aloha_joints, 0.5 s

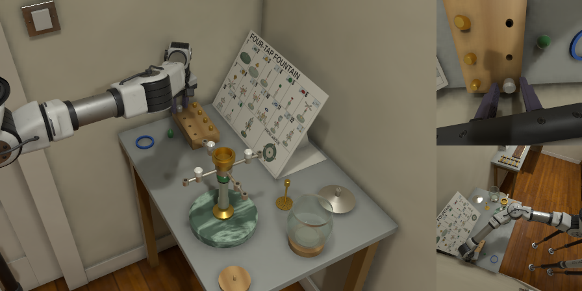R joints 5 87 -108 63 -79 67 139, 811 299 60, -1 12 -99, -99 -13 0, 36. Torso joints 675. Base. Camera 251 -874 1063, 38 63 -67, 85 -52 0
[0.090, 1.524, -1.893, 1.108, -1.387, 1.172, 2.426, 0.33, 0.675, 0.000, 0.000, 0.000]

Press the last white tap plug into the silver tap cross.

[0.090, 1.524, -1.894, 1.108, -1.387, 1.172, 2.429, 0.00, 0.675, 0.000, 0.000, 0.000]
